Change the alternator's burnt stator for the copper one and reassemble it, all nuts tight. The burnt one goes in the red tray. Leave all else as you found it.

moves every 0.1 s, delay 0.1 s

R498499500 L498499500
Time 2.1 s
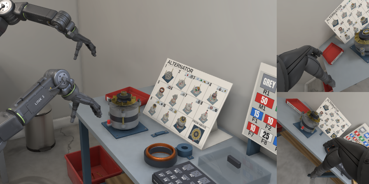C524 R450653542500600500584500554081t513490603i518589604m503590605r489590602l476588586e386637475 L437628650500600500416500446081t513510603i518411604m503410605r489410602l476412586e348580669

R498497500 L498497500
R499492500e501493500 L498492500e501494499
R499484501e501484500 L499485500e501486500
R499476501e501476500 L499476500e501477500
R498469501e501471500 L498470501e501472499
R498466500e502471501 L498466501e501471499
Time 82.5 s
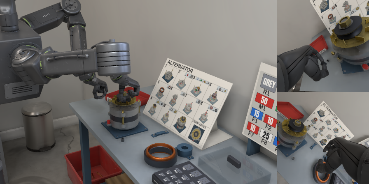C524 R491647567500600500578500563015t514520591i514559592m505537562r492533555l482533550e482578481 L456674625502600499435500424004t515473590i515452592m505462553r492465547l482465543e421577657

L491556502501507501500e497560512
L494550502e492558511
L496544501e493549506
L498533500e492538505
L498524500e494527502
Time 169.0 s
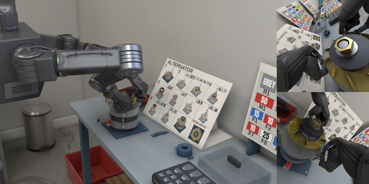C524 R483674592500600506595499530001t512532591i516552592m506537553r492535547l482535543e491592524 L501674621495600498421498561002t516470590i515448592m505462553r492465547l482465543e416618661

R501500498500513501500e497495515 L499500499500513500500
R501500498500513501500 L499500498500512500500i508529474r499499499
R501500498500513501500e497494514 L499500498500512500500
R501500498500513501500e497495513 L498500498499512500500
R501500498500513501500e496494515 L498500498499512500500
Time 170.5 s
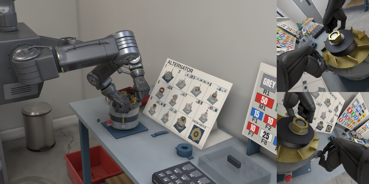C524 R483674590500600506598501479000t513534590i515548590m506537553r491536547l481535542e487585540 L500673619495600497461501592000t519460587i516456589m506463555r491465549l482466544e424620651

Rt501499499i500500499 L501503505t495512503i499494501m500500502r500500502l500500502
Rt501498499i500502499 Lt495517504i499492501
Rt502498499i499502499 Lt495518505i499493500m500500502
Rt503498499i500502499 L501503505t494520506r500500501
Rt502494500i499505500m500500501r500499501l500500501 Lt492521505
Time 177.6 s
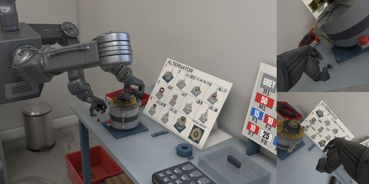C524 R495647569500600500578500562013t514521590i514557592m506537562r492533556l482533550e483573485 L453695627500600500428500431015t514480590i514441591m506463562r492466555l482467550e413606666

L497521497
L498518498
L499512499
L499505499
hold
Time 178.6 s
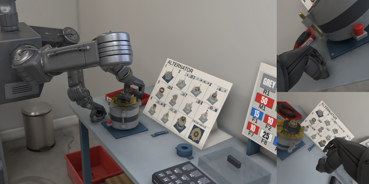C524 R495647569500600500578500562013t514521590i514557592m506537562r492533556l482533550e482573485 L452702626500600500427500432008t515476590i515446591m506463562r492466555l482467550e414612665

Lt500498500i501505500
Lt500497500i501505500
Lt500497500i501505500
Lt500500499i500501499
Lt500497498i500503498m500500499r500500499l500500499
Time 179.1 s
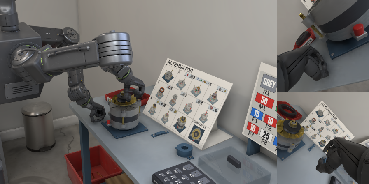C524 R495647569500600500578500562013t514521590i514557592m506537562r492533556l482533550e482573485 L452702626500600500427500432004t515474591i516452592m506463562r492466555l482467550e414611665

Lt501494497i501505496m500500497r500500497l500500498
Ll501500498
Lt501493498i501507497m500500497r500500498l501500498
Lm500500497r500500498l501500498
Lr500500498l500500498
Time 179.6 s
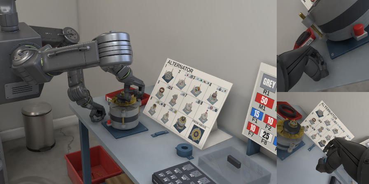C524 R495647569500600500578500562013t514521590i514557592m506537562r492533556l482533550e483573485 L452702626500600500427500432003t515473590i515452592m506463558r492466552l483467547e414612665

Lm500500497r500500498l500500498
hold
Lm500500498r500500498l500500498
hold
Lm500499498r499499498l500499499
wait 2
L499493501e501493501
L499485501499500500500r500499499l500499499e500487503
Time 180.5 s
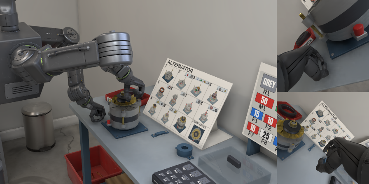C524 R495647569500600500578500562013t514521590i514557592m506537562r492533556l482533550e483573485 L452702626500600500427500432004t515473590i515452592m506462553r491465548l482466544e414611665

L499469501e497477508
L500456500e496469509
L501442500500498500500e495460510
Re500499501 L504435499500496500500e499452505
L511433497500492501500e507443494
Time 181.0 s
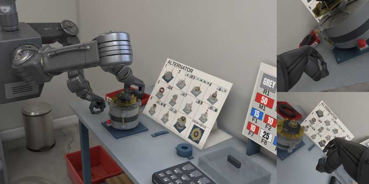C524 R495647570500600500578500562013t514521590i514557592m506537562r492533556l482533550e483573485 L453689626500600499427500431004t515473590i515452592m506462553r491464547l482465543e413602668

L520437495500488501500e514440484
L532453491501483501500e525451472
L538471488501481500500e532467462
L532493489500484500500e531482462
L521508492500490500500e524490470
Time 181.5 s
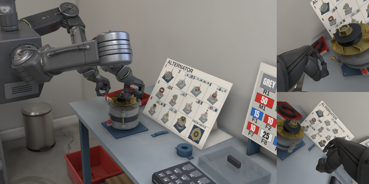C524 R495647570500600500578500562013t514521590i514557592m506537562r492533556l482533550e483572485 L462667624500600500441500420004t515473590i515452592m506462553r491464547l482465543e419581661

L509511497e514498482
Le507498490
L498502501
hold
hold
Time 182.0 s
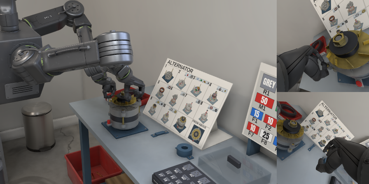C524 R495647569500600500578500562013t514521590i514557592m506537562r492533556l482533550e482572485 L467669622499600500448500415004t515473590i515452592m506462553r491464547l482465543e425578653

hold
L500503501
L500507502
L499509502
L499509501
hold
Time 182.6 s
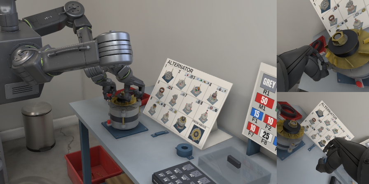C524 R495647569500600500578500562013t514521590i514557592m506537562r492533556l482533550e482572485 L468671622499600500448500415004t515473590i515452592m506462553r491464547l482465543e426580653

Lt500495498i501505497
Lt500498499i500502499
Lt500501500i500499500
hold
Lt500502500i500498500
Lt500503500i500497500
Lt500506500i499493500m500500501r500500501l500500501
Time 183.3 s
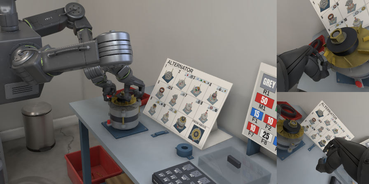C524 R496647569500600500578500562013t514521590i514557592m506537562r492533556l482533550e482572485 L468673622499600500448500415006t515475590i515450592m506462553r491464547l482465543e426581652

Li499493500m500501505r500502503l500501503
Lt499501500m500502506r500501505
Lm500501506r500501503l501501504
Lm500500505r500500502l500500503
Lt500499500r500500502
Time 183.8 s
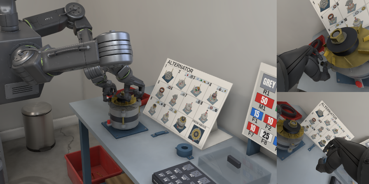C524 R495647569500600500578500562013t514521590i514557592m506537562r492533556l482533550e482572485 L468673622499600500448500415013t514479590i514443592m506464559r492466551l482466546e426581652

Ll500500501
Lr500500502
Lr500500502l501500501
hold
Ll500500501
L498500500499500498500r500500501l500501501
L497500499498500495500
L498500493497500495500
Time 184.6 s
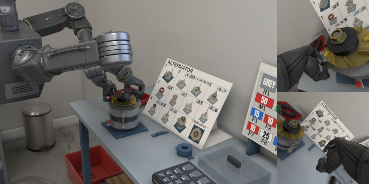C524 R495647569500600500578500562013t514521590i514557592m506537562r492533556l482533550e482572485 L468673622500600500448500415013t514478590i514443592m506463562r492466555l482467550e426581653

L502499483498500496500
L508499486
L514499502
L507499519e493498509
L488499528e484494519
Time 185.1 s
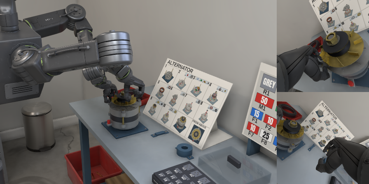C524 R495647569500600500578500562013t514521590i514557592m506537562r492533556l482533550e482572485 L470673618505600497448500415013t514478590i514443592m506463562r492466556l482467550e427583651

L472499519e485494517
L468500498e496496504
L482500483t495498499e509497487
L507500473e518500477
L524500482e516502479
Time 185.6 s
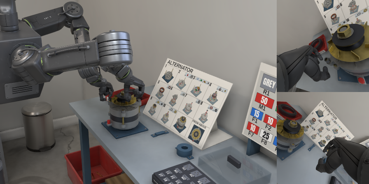C524 R495647570500600500578500562013t514521590i514557592m506537562r492533556l482533550e483572485 L463673622505600497448500415013t514479591i514442592m506463562r492466556l482467550e424580655

L529500501e506501492
L515500517i501505499
L491499528
L473498519i500501500
L467499499
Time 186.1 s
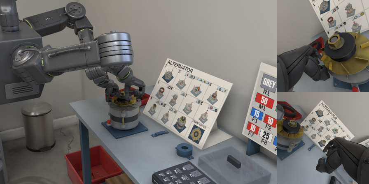C524 R496647569500600501578500562013t514521590i514557592m506537562r492533556l482533550e482572485 L470673623504600497448500415013t514479591i514443592m506463562r492466556l482467550e426580653

L482500482t497496499i500499500e507502492
L507500473e517505479
L525500481t500499500
L529500501
L515500517i501505499
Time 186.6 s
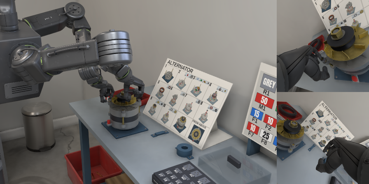C524 R495647570500600500578500562013t514521590i514557592m506537562r492533556l482533550e483572485 L466673619505600497448500414014t514478591i514439593m506463562r492466556l482467550e427581651

L490499528t500501500
L473499519i500501500e486494516
L468499499
L482500483
L507500473
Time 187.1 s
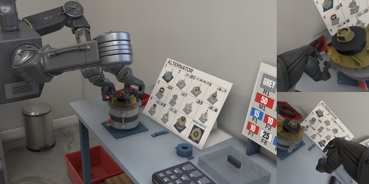C524 R495647569500600500578500562013t514521590i514557592m506537562r492533556l482533550e482572485 L465673624505600497448500415014t515480591i514443592m506463562r492466556l482467550e424580655

L525500481
L529500501e506501492
L515500517e495498506
L490499527e485493518
L473499519
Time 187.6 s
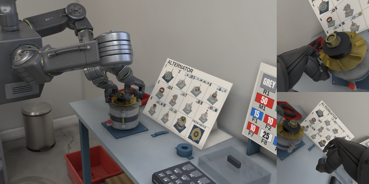C524 R496647569500600500578500562013t514521590i514557592m506537562r492533556l482533550e482572485 L471673620504600497448500415013t514479591i514443592m506463562r492466556l482467550e427581651

L468499499
L482500483t497498499
L507500473
L525500481
L530500501e506501492
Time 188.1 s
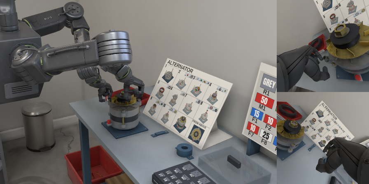C524 R495647570500600500578500562013t514521590i514557592m506537562r492533556l482533550e482572485 L464673620505600497448500415013t514479591i514443592m506463562r492466556l482467550e426581653

L515500517e495497506
L490499527e487489514
L472499519e487489514
L468499499e496493503
L483499483e507500491
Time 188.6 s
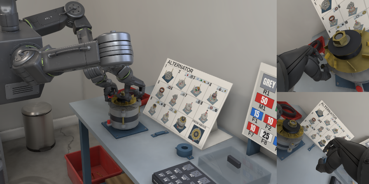C524 R496647569500600501578500562013t514521590i514557592m506537562r492533556l482533550e482572485 L468673624505600497448500415015t517481592i514443592m506463562r492466556l482467550e425579654

L508500473e516505480
L525500482e514507483
L529500501e505504494
L514500517e494501509
L490499527e485495519
